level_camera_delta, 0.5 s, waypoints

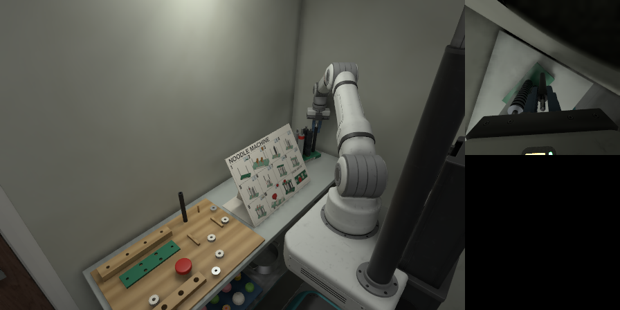R 421 657 1287, 0 100 1, 98 0 -20, 17. Base. Camera 810, -2 53 85, 100 4 0

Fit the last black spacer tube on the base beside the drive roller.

R500500500500500500510
